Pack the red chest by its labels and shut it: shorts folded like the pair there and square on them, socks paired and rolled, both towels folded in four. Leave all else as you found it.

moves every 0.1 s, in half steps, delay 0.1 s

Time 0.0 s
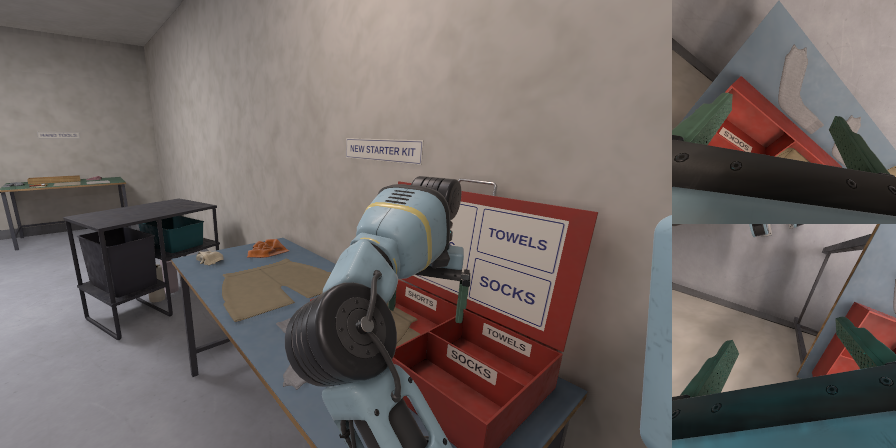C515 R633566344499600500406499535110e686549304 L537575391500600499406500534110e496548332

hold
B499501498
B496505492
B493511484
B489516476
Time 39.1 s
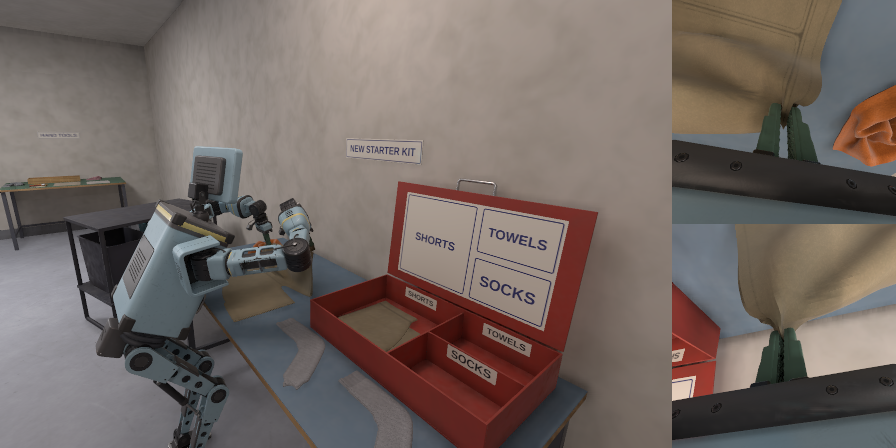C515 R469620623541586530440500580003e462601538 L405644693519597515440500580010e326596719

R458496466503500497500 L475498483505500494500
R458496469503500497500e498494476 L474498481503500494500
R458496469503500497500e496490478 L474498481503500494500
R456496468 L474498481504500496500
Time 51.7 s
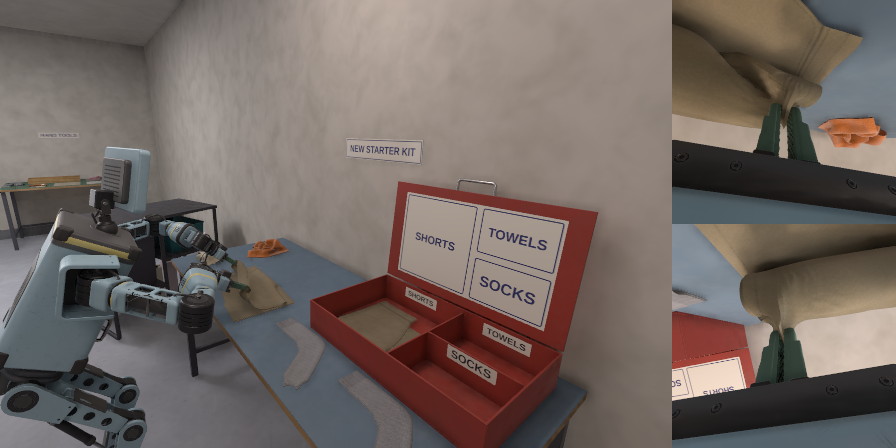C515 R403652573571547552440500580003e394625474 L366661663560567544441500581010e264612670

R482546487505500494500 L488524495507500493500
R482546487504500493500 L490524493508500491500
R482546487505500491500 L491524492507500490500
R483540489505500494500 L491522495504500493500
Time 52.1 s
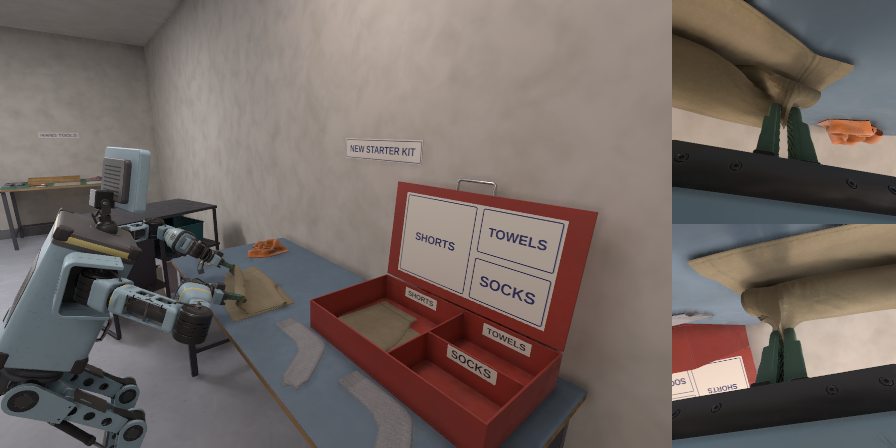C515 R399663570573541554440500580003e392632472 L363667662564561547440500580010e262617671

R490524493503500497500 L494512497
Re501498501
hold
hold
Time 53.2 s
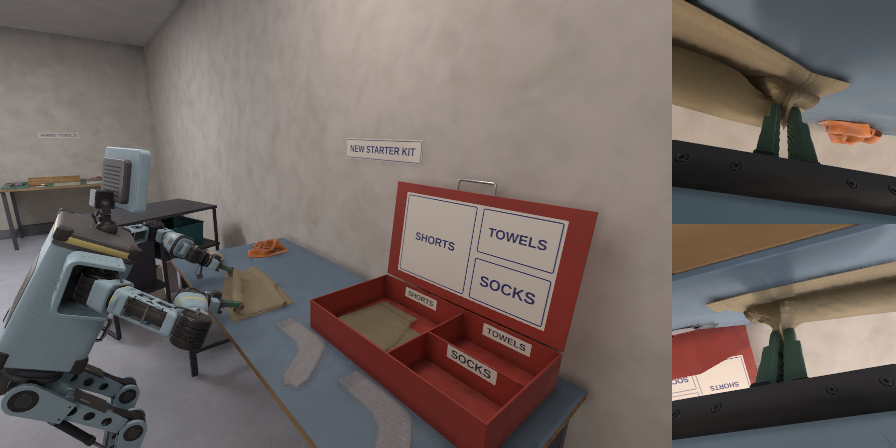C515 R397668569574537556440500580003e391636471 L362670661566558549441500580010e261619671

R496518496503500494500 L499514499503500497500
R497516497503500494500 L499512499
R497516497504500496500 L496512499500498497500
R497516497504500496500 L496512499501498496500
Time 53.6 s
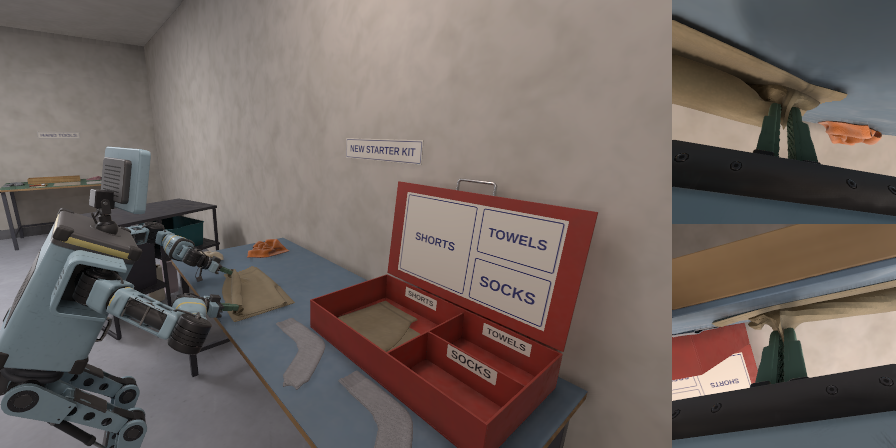C515 R396672568576533557440500580003e390639471 L362672660567556549441500581010e260622671

R500512497 L499508499
R501506499
hold
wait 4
R504504493500502500510 L497500506500500500510
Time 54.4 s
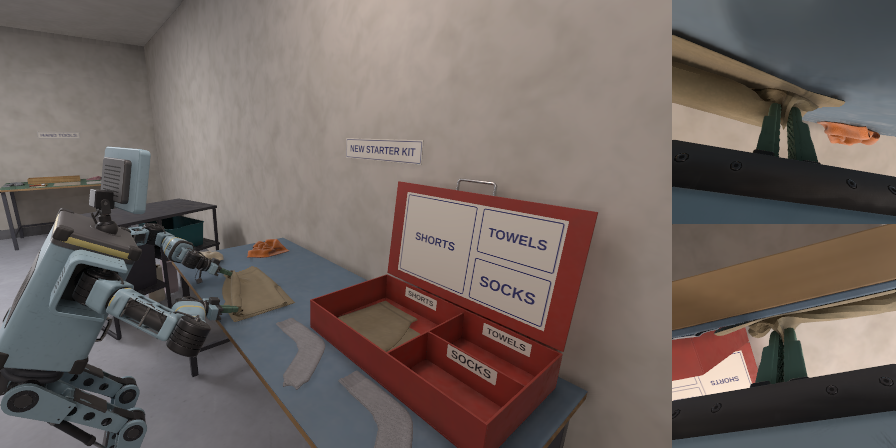C515 R396673568576531557440500580003e389641470 L361674660567554550440500580010e260623670

R507504490500502500520 L495500509500500500513
R507502490 L493500507
R505498491500500500511 L493500507500500500512
R505498491 L493500507e492492503
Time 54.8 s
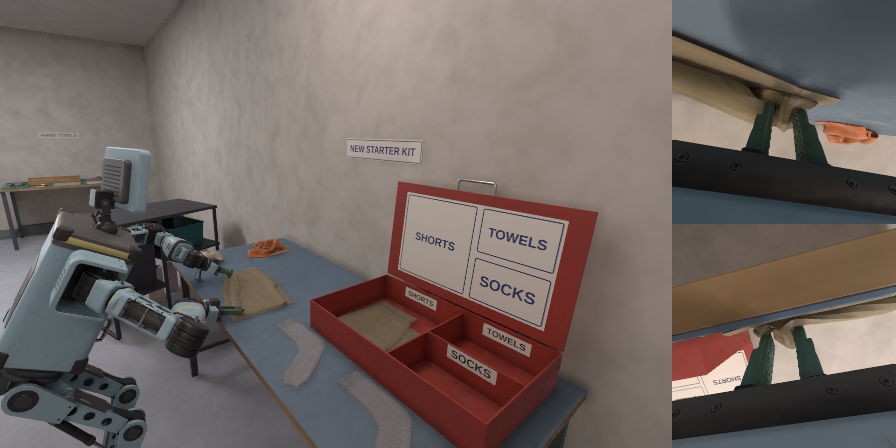C515 R397674567577531557441500580023e388640469 L360674661567554550440500580023e259623671

R505500491499500501511 L493500507500502500511
R505502491 L493500507
R504498490 L492502506
R495490487496500504500 L489492498499500504500
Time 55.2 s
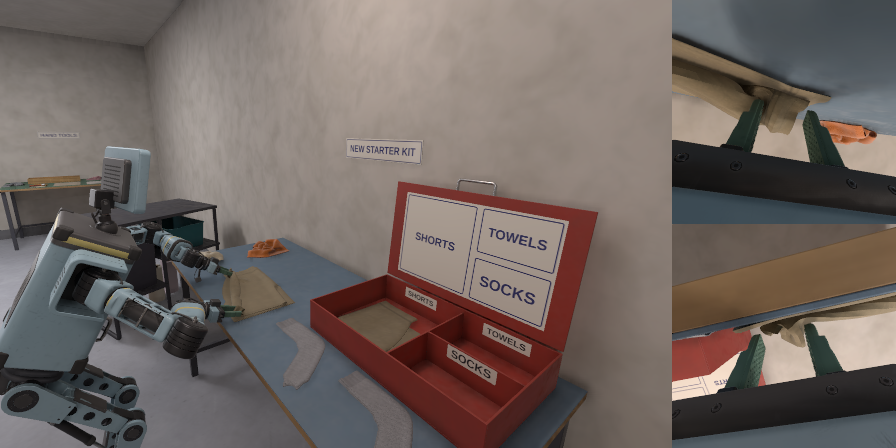C515 R398674565576531557440500580045e388639466 L359674663568554550441500581046e256622672

R488482486492500509500 L484482491495500509500
R484478488492500512500 L483476489495500509500
R483478489492500512500e508474500 L483476489495500509500
R482478487491500513500 L484478488492498509500
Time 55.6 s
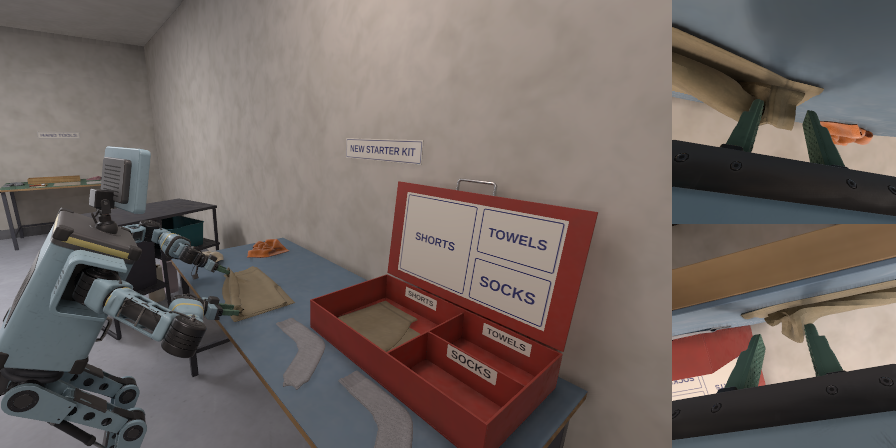C515 R396671562575537555440500580045e388636464 L356671662566558548441500581046e255619672

R485476489489500515503 L485476489492498509503
R487466499487500518500 L488468492491500513500
R491454510482500522500 L491460495488500519504e506456500
R491448516480500525500 L491458495485500522500
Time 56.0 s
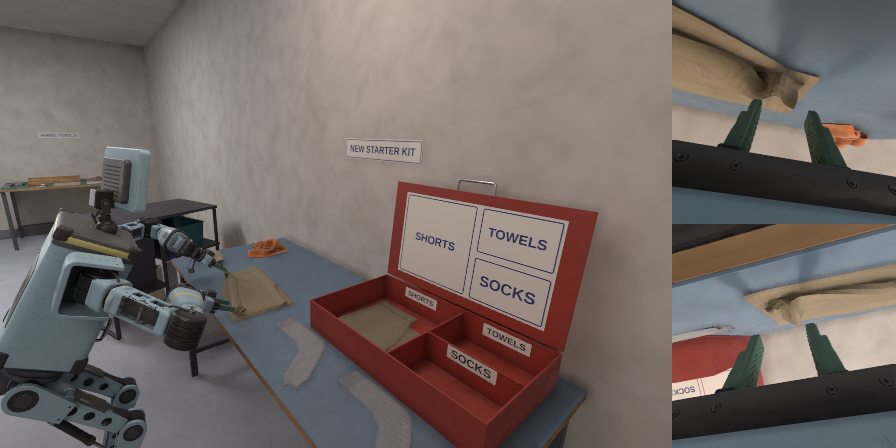C515 R393666560570549552440500580048e390630465 L353666660561565545440500580049e253614673

R491448516478502526503 L493458493485500522500
R489448515480502528500 L493456493484500520500
R489448515481500526500 L493456493484500520503
R489448515481500526500e510452539 L491456495485500522500
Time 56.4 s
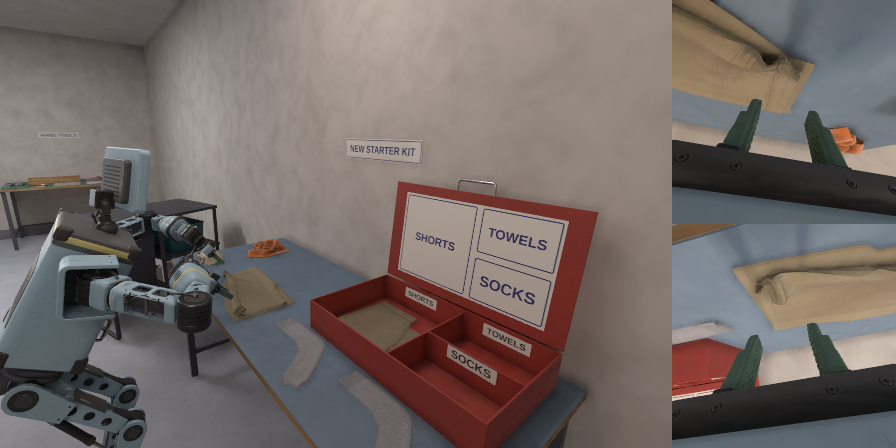C515 R390653564558570542441500581051e394620473 L351655658548580536440500580050e255606672

R491448516480500528503e509450541 L493456496487500520500
R491448516478500526500 L493458496487500520500
R489450515480500525500 L493458493485500522504
R489448515481500526500 L491456495484500520500e518470489
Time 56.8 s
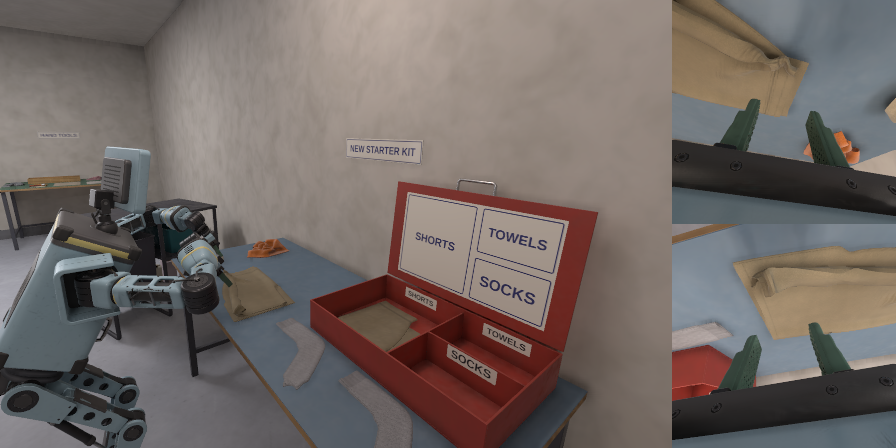C515 R388641567542586530441500580054e396610482 L349645657535590526440500580053e258599671

R489448515481500526504 L491456495484500520500e519468488
R489448515481500526500e496450543 L493458496485500522500
R491448516481500526500e489432536 L494458495487500520503e517486491
R492448514481502526500e484426535 L491458495487500520500e526480486
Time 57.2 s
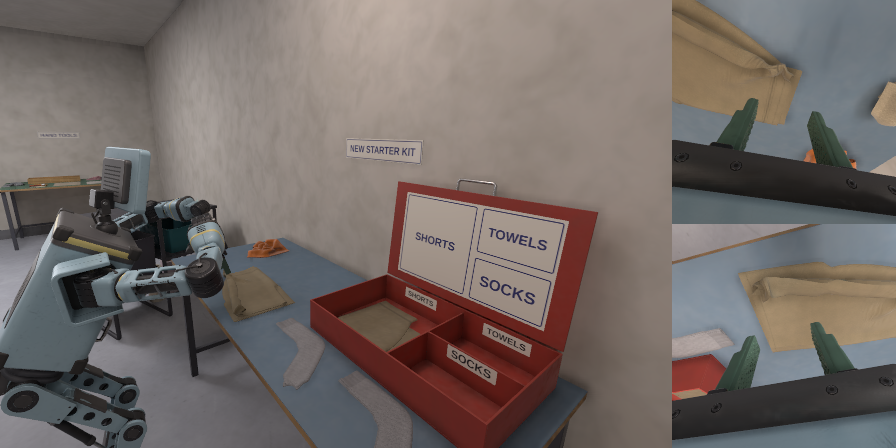C515 R386631570526595519440500580058e396601492 L347637656522596516440500580057e263593668

R491452513481502523500e483436536 L491460495487500520500
R495470509489500515500e488462525 L496474496492500512500
Re496488504
R500500500
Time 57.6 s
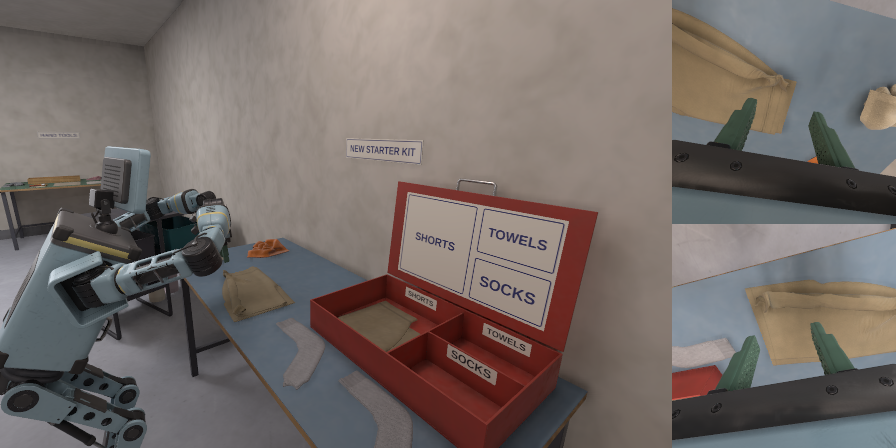C515 R384620573507600505440500580058e393588499 L346628654507600505441500580060e267589666

hold
R501504501500500500508 L506504500500500500507
R513534509500504500500 L521528498499504501500
R525564517499510501513 L538552494497508503508
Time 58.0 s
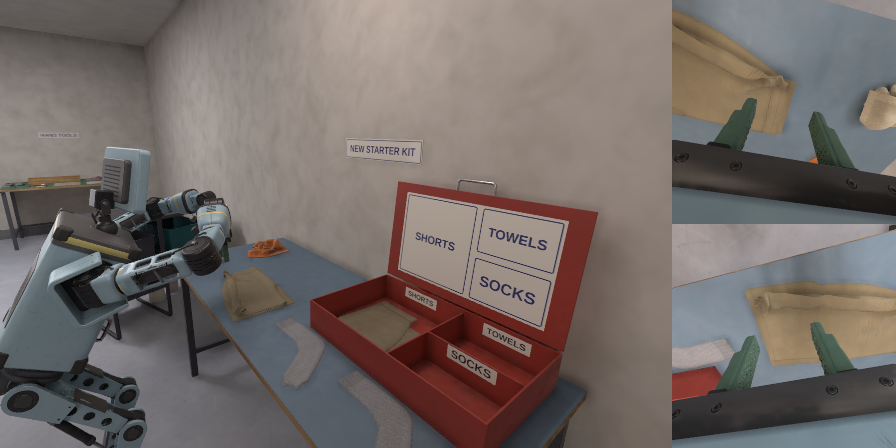C515 R384620573506600505440500580061e393588499 L346628654507600505441500581065e268589666

R529576519497512503500 L545564493499510504500
R529574519497510503506 L545564493499510504507
R528574520500510503500 L545564493499512501500
R526574522500510503507e503532514 L545564493499512501507e543526480
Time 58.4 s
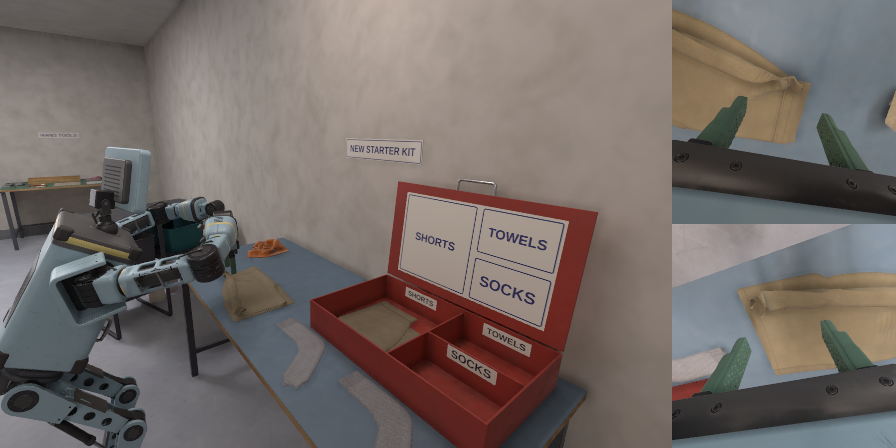C515 R390636577505600503447500585080e394596501 L355641653504600503446499584080e277596663

R526576522497510503500e502528515 L545564493499510501500e544524476
R528574520497510503507 L545564493497510503506
R528574520500512503500 L545564493497510503500
R528574520500512503506 L546564491500510503507
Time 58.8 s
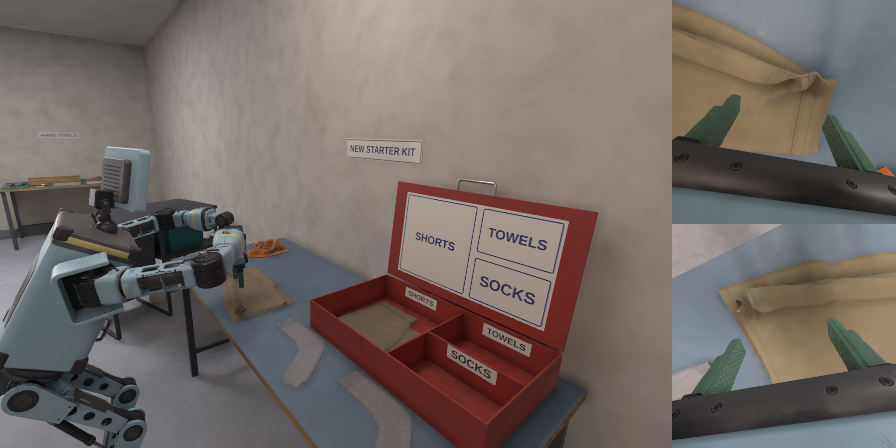C515 R396652582502600501453500589094e395603505 L365655651502600501454500589093e287602658

R528574520499510501500 L545564493500510503500
R526570519499508501500 L542560493499510501500
R516550512500506503500 L527544498
R507532504 L513528501500502500500
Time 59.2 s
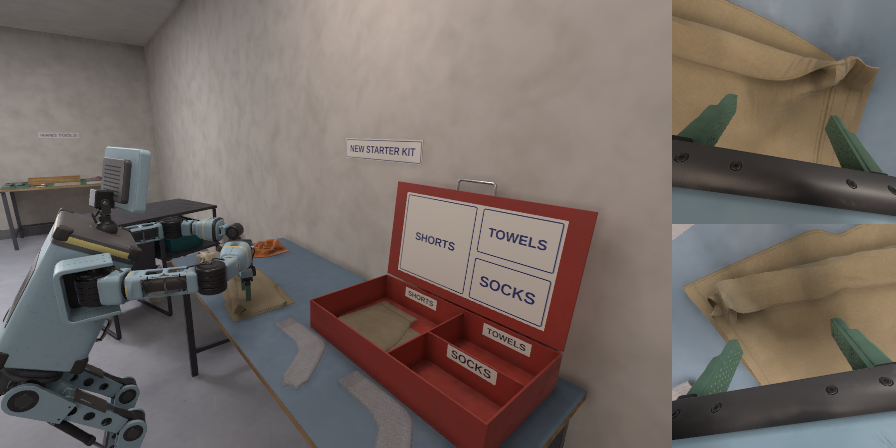C515 R402669586500600500461500592100e394612510 L375669650500600500461500592100e297610649

R501522501501500499500 L504520501
R501520501 L503520500
R503522500e500502500 L504522501
R503524500 L506522500
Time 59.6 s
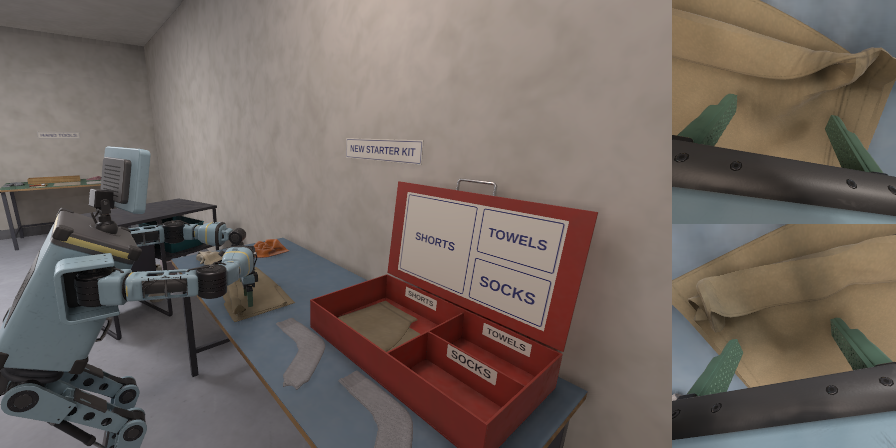C515 R403674587500600500462500592100e393615511 L376674650500600500462500592100e300614647

R504522501 L506520500
R503520500 L504518501
R501512501 L501512501
hold
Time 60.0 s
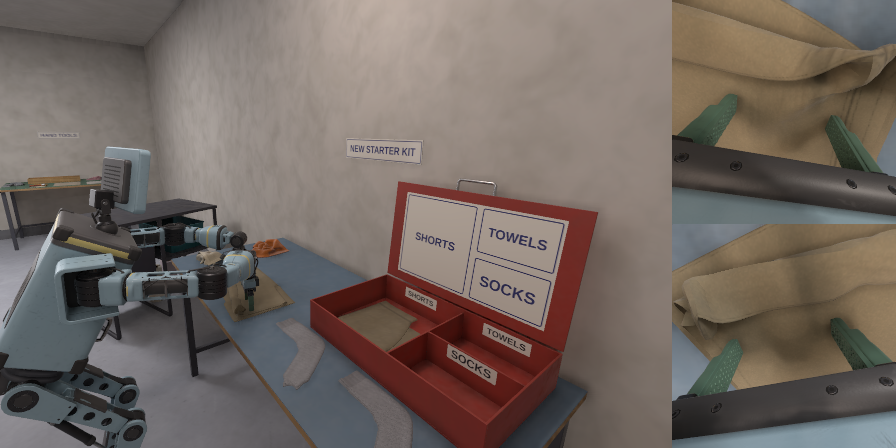C515 R403679587500600500462500592100e393617511 L378679650500600500462500592100e301616645

L501504501
hold
L500502500
R498500496 L496498499
R494494492 L490494496e489488515
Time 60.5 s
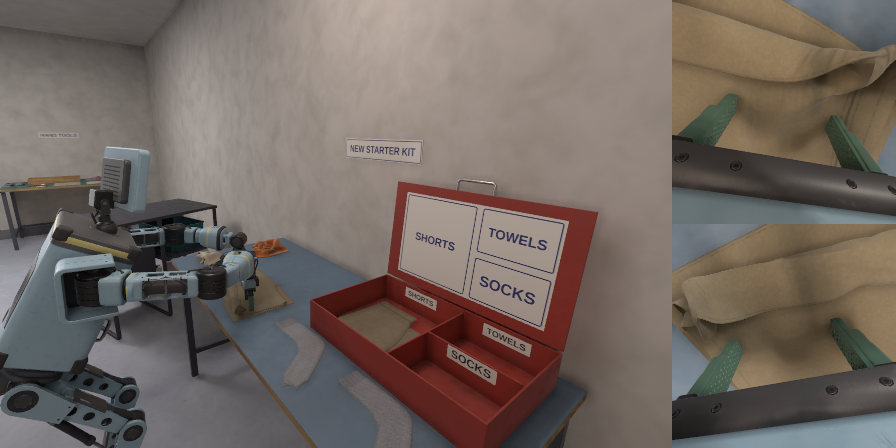C515 R403679587500600500462500592100e393617512 L377679650500600500462500592100e301616645

R484494488 L483494492
R475496485 L476496491
R474498484 L474498490
R475500485 L474500490
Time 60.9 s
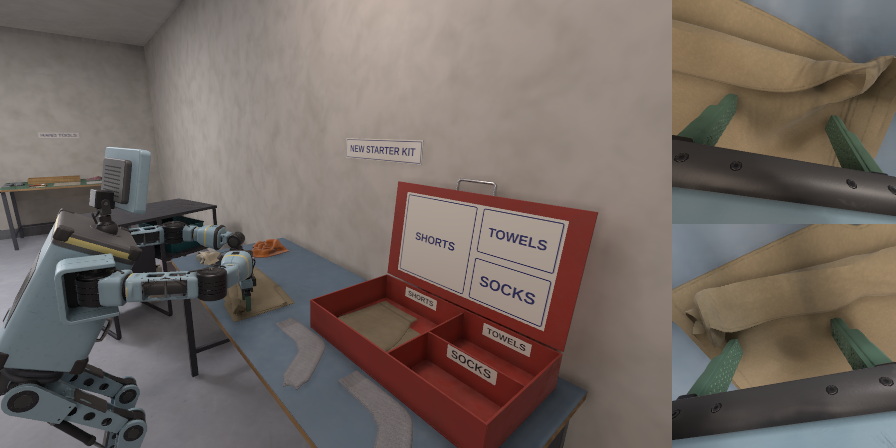C515 R400678585500600500462500592100e394617509 L374678649500600500462500592100e297615650

R475502485 L474500490
R474500484 L474500490
R474500484 L474500490
R474500484 L473500488
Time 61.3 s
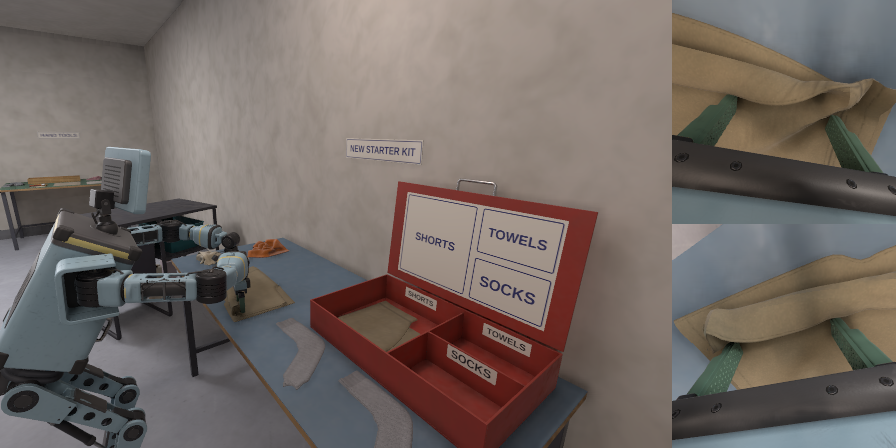C515 R395678581500600500462500592100e395617505 L368678646500600500462500592100e292614655

R474500484499500501500 L474500490
R474500484e501494493 L474500490
R475502485 L474500490
R475500485 L473500488
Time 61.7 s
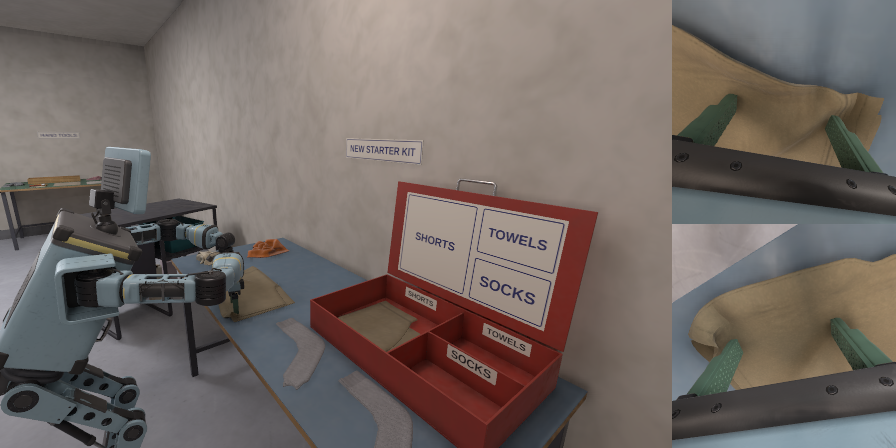C515 R389678578500600500462500592100e395617502 L363678644500600500462500592100e287614658

R474502484 L473502488
R474500484 L473500491e479492514
R474500484 L474500490
R475500485 L474500490
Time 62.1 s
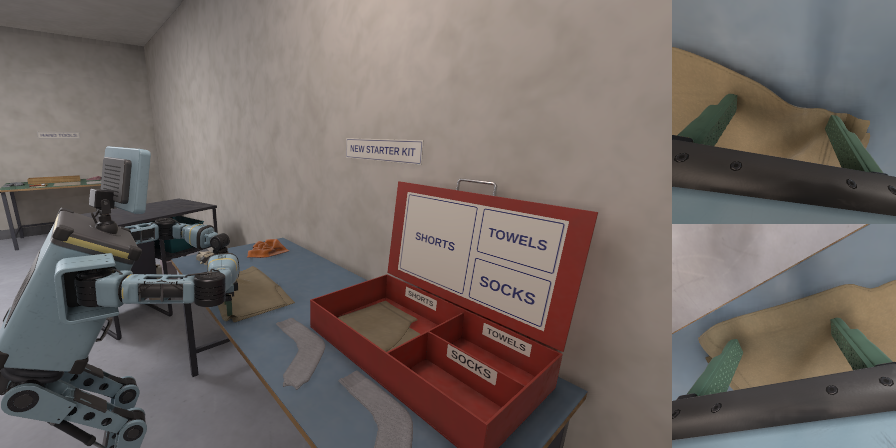C515 R384678575500600500462500592100e396617499 L357678642500600500462500592100e283613661

R475500485 L473502488
R475500485 L473500491
R474500484 L474500490
R475498485 L474496490
